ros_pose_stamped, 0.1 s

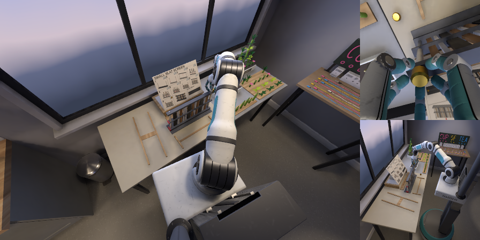R 630 -403 254, 0 0 -100, 90 43 0, 39, tips 0 -27 147, 26 -8 147, 16 22 146, -16 22 147, -26 -9 147. Base. Camera 8 156 1015, 50 -22 -83, -41 -91 0
pose: {position: {x: 0.6296, y: -0.4033, z: 0.2538}, orientation: {x: -0.536, y: -0.844, z: -0.001, w: 0.001}}
gripper: {position: 0.0386}
thumb: {thumb_x: 0.0000, thumb_y: -0.0272, thumb_z: 0.1469}
index: {index_x: 0.0263, index_y: -0.0081, index_z: 0.1466}
middle: {middle_x: 0.0164, middle_y: 0.0221, middle_z: 0.1464}
ring: {ring_x: -0.0159, ring_y: 0.0221, ring_z: 0.1468}
little: {little_x: -0.0258, little_y: -0.0086, little_z: 0.1470}
base: {forward: 0.0000, left: 0.0000, turn_left: 0.000}

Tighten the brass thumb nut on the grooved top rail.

pose: {position: {x: 0.6289, y: -0.4034, z: 0.2535}, orientation: {x: -0.332, y: -0.943, z: -0.001, w: 0.002}}
gripper: {position: 0.0390}
index: {index_x: 0.0255, index_y: -0.0081, index_z: 0.1466}
middle: {middle_x: 0.0157, middle_y: 0.0217, middle_z: 0.1465}
ring: {ring_x: -0.0162, ring_y: 0.0224, ring_z: 0.1469}
base: {forward: 0.0002, left: 0.0001, turn_left: 0.000}
